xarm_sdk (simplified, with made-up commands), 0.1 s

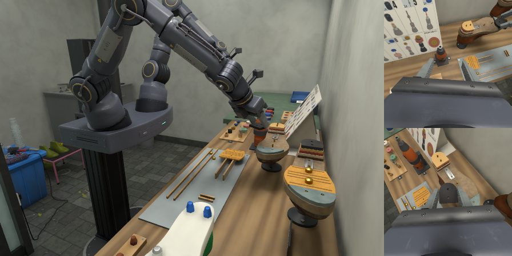R 610 -12 1005, 34 57 -75, 86 -51 0, 46. L 475 284 1067, 63 -23 -74, -34 -94 0, 70. Base. Camera 728 -788 1249, -41 85 -33, 90 43 -2
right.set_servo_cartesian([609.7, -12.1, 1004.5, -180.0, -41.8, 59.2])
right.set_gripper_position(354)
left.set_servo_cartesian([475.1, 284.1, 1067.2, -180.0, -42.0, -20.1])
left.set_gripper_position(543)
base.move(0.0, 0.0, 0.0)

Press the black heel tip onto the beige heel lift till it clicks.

right.set_servo_cartesian([617.2, 10.2, 1006.6, -180.2, -42.2, 68.9])
right.set_gripper_position(281)
left.set_servo_cartesian([475.1, 284.3, 1067.1, -179.9, -42.0, -20.1])
base.move(-0.1, -0.1, 0.0)
